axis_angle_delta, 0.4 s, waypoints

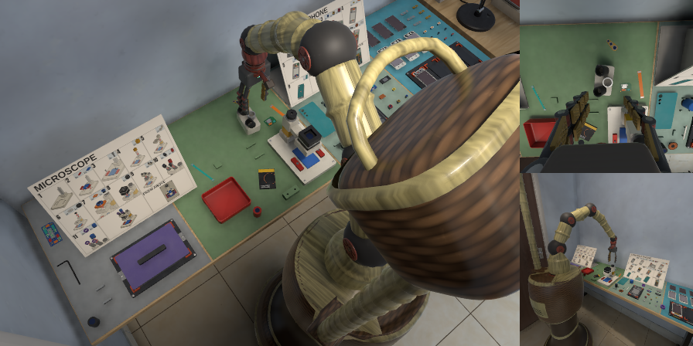R 617 -232 966, -1 0 -100, -17 -99 0, 70. Base. Camera 42 404 2092, 29 -35 -89, -73 -68 3

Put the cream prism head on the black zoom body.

position: 2.3 0.3 -5.4; rotation: 0.00 -0.11 -0.99 9.4
base: 0.0 0.0 0.0
